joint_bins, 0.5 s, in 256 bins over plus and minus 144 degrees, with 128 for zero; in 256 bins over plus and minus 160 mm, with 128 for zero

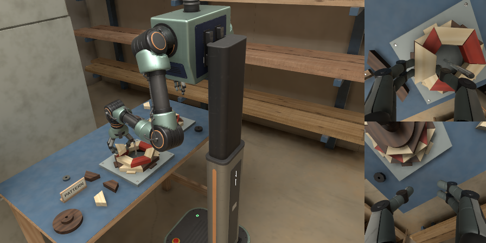R joints -7 21 122 23 -113 43, 360 -300 182, 1 0 -100, 86 -51 0, 48, tips 0 -33 146, 12 32 147, -12 32 147. L joints -27 15 125 18 -87 68, 307 259 108, 16 -9 -98, -52 -86 0, 36, tips 0 27 145, 12 -26 146, -12 -26 146. Torso joints 931. Base. Camera -617 961 883, 53 -68 -50, -81 -59 -6

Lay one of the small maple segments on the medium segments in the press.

128 128 128 128 128 128 97 128 128 128 128 128 128 128 128 128 127 127 129 127 128 128 42 128 128 128 128 128 128 128 128 128 128 128 128 128
